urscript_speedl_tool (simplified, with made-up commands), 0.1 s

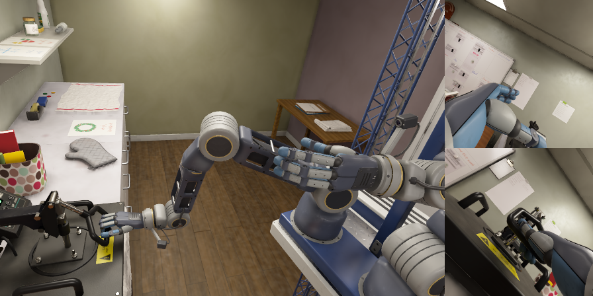R -269 675 583, -71 67 -23, -64 -74 -18, 0, tips 55 82 64, 19 54 80, 4 49 77, -11 52 80. L 138 201 372, -81 4 58, 58 16 80, 81, tips 13 10 103, 18 -89 104, 3 -89 105, -11 -90 102. Camera 1738, 6 50 87, 99 -11 0

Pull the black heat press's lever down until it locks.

right: speedl(in_tool([-0.002, 0.013, 0.063, -0.01, 0.02, -0.03]), a=5)
right: rq_move(255)
right: set_thumb([0.000, 0.000, 0.000])
right: set_index([0.006, 0.053, 0.037])
right: set_middle([-0.001, 0.081, 0.065])
right: set_ring([-0.002, 0.056, 0.032])
left: speedl(in_tool([0.004, 0.008, -0.002, 0.00, 0.00, 0.00]), a=5)
left: rq_move(0)
left: set_thumb([0.000, 0.000, 0.000])
left: set_index([0.000, 0.000, 0.000])
left: set_middle([0.000, 0.000, 0.000])
left: set_ring([0.000, 0.000, 0.000])
